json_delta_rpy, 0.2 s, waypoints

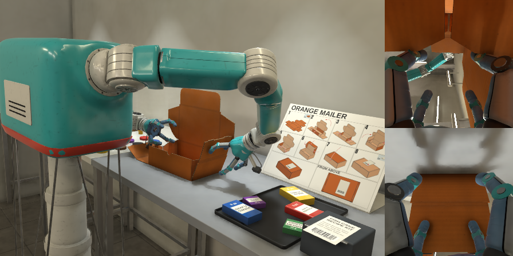R 455 -263 85, -1 78 -63, -71 44 55, 100, tips 0 -57 123, 57 0 123, 0 57 123, -56 0 123. L 455 43 118, 0 -100 -9, 67 7 -74, 84, tips 0 49 123, 49 0 123, 0 -48 123, -48 0 123. Base. Camera -454 -991 448, 70 68 -21, 71 -71 4

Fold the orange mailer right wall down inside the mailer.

{"right": {"position": {"x": 0.1, "y": 26.0, "z": 2.8}, "rotation": {"roll": 1.9, "pitch": -0.1, "yaw": 0.0}, "grip": 0.80, "thumb": {"thumb_x": 0.0, "thumb_y": -0.2, "thumb_z": 0.0}, "index": {"index_x": 0.3, "index_y": 0.0, "index_z": -0.4}, "middle": {"middle_x": 0.0, "middle_y": 0.4, "middle_z": 0.0}, "ring": {"ring_x": -0.7, "ring_y": 0.0, "ring_z": -0.1}}, "left": {"position": {"x": -3.0, "y": 0.8, "z": -11.1}, "rotation": {"roll": 0.2, "pitch": 0.0, "yaw": 0.0}, "grip": 0.70, "thumb": {"thumb_x": 0.0, "thumb_y": 4.5, "thumb_z": -0.7}, "index": {"index_x": 17.8, "index_y": 0.0, "index_z": -3.4}, "middle": {"middle_x": 0.0, "middle_y": -0.3, "middle_z": 0.0}, "ring": {"ring_x": -0.1, "ring_y": 0.0, "ring_z": 0.4}}}
